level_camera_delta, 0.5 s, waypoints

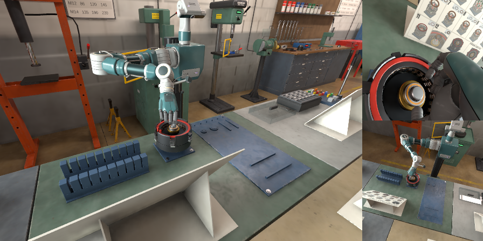R -30 396 673, 2 100 1, 17 1 -99, 33, tips 16 14 108, 16 81 109, 6 43 75, -10 40 66, -21 40 59. Base. Camera 524, 1 49 87, 100 -2 0

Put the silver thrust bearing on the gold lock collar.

R501443501500500500501t500500500i500499500m500500500r500500500l500500500 B500500501
